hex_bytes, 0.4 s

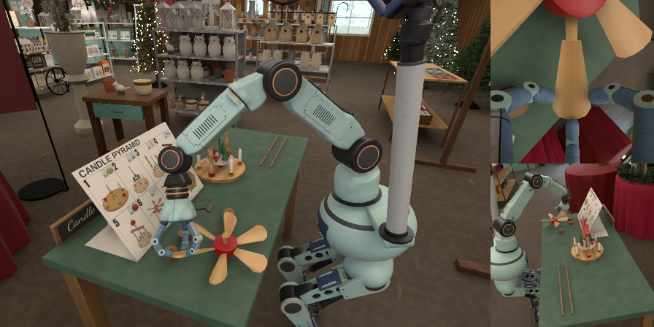R -159 557 525, 8 86 -51, -6 -50 -86, 44, tips 0 -32 134, 26 15 133, -25 14 132. Base. Camera 624, 1 47 88, 100 -2 0

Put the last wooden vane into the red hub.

8187FF82F8A382F7EECAC800800800800800800800800800800800800
